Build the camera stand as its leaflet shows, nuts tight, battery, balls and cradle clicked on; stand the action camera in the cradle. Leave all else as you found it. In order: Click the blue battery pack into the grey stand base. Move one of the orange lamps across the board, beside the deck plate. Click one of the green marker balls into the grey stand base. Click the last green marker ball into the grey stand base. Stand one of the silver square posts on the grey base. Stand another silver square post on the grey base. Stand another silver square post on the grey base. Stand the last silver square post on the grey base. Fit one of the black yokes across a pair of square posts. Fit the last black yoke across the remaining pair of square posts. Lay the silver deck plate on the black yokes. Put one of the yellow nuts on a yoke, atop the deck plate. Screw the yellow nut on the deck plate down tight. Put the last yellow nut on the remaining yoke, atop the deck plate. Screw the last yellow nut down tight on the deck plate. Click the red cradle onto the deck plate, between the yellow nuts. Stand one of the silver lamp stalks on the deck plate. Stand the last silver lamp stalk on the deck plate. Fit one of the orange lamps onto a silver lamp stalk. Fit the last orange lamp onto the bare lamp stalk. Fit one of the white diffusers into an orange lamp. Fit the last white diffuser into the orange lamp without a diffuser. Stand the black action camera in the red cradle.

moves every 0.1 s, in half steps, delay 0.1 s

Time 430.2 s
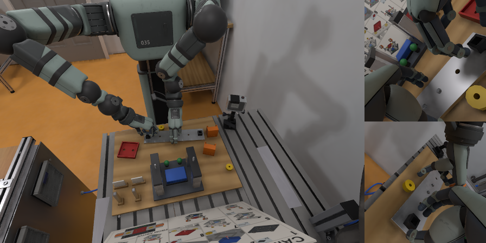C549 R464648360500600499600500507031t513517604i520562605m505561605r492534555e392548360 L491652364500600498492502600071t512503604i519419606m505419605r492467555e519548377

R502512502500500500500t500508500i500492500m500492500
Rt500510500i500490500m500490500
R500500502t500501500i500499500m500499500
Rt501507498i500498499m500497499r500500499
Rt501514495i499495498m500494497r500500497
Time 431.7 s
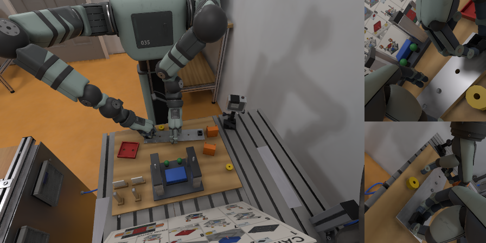C549 R464650360500600499600500507014t513527603i520554605m505554605r492534549e392550359 L491652364500600498492502600071t512503604i519419606m505419605r492467555e519549377

R503490503501500504500m500491496r500501499 L504500501499500504500
R503488503501500506500 L506502501501500506500
R503486503499500506500 L506502501501500506500
R503488503499500506500 L503502503501500506500
R504490501499500504500r500501499
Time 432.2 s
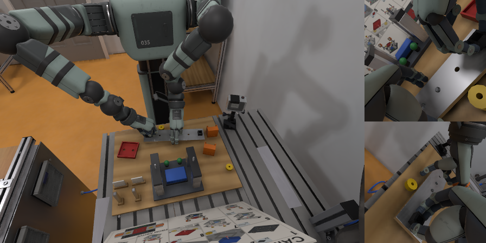C549 R464647360495600499600505507014t513527603i520554604m505553605r492535548e395546359 L492653363495600498492502600071t512503604i519419606m505419605r492467555e523549377

L502500502500500502500
R502496502
hold
hold
Lt501498501m500501500
